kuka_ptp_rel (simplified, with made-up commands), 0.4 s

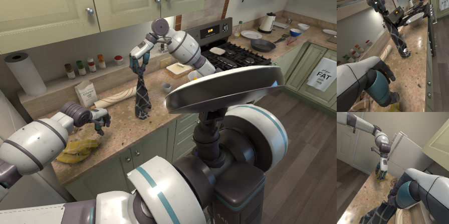R joints 95 38 -42 97 102 -91 -27, 687 -106 1262, 1 10 -99, 9 99 10, 0, tips 24 49 154, 31 61 155, 10 63 156. L joints 114 66 -95 126 77 -52 19, 601 175 1058, 1 0 -100, -71 71 -1, 38, tips 21 -29 153, 30 -87 155, 6 -87 154. Torso joints 488. Base. Camera -66 287 1796, 55 -45 -71, -60 -80 4

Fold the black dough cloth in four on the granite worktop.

R: PTP_REL {A1 0.70, A2 -0.68, A3 -0.17, A4 -0.46, A5 -0.10, A6 -0.20, A7 0.45}
R: GRIP(0.2)
L: PTP_REL {A1 -0.02, A2 0.04, A3 -0.01, A4 -0.02, A5 0.04, A6 0.04, A7 -0.07}
L: GRIP(37.6)
